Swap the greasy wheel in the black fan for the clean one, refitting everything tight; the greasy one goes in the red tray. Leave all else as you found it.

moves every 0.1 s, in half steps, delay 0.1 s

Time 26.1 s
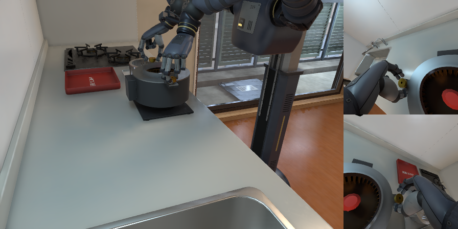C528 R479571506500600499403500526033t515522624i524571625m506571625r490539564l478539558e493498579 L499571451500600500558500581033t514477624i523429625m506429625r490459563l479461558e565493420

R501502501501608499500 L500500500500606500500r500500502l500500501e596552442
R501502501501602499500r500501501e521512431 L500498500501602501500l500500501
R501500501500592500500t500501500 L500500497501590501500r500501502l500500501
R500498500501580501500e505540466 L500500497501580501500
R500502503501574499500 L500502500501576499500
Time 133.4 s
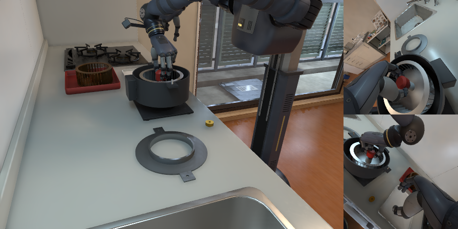C528 R496560540500600500414500448046t515516624i524577625m507577625r490540566l478539560e503499632 L489578479500600500447500585029t516476624i524432625m506433625r490457556l478458551e533499456

L503502503
Lt500478494
L499500501
L497500500
L497500500
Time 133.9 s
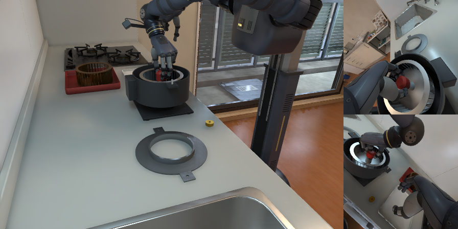C528 R496560540500600500414500448046t515516624i524577625m507577625r490540566l478539560e503499632 L489579479500600500447500585029t515476624i524431625m506432625r490457556l478458551e532500456

L499500499
L500500497
hold
L501502499
hold
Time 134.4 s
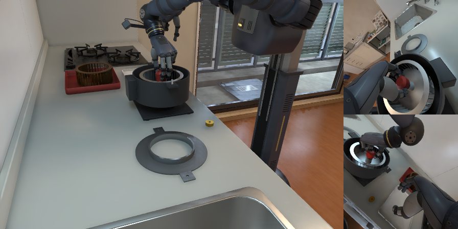C528 R496560540500600500414500448046t515516624i524577625m507577625r490540566l478539560e503499632 L489579479500600500447500585029t515476624i524432625m506432625r490457556l478458551e532500456

hold
L500500500
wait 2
L500502500500502500500
L500504500500504500500
L500506500500504500500
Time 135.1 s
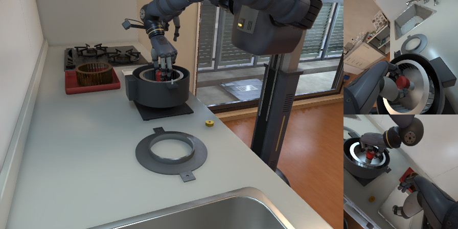C528 R496560540500600500414500448046t515516624i524577625m507577625r490540566l478539560e503499632 L489579479500600500448500585029t515476624i524432625m506432625r490457556l478458551e532500456

L500506500500506500500
L500504500500514500500e503490500
L499500499501530501500
L499500499500562500500
L499500499500594500500e524486460
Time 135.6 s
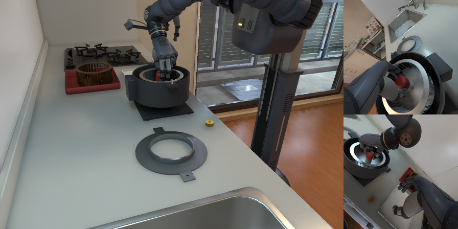C528 R496560540500600500414500449046t515516624i524577625m507577625r490540566l478539560e503498632 L490580479500600501463500593029t514476624i523431625m506432625r490457556l478458551e533499455

L499500499500610500500e531506435
L499500499500612500500
L499500499499612501500
L499500499499614501500
L497500500500614500500t503478494e566494425
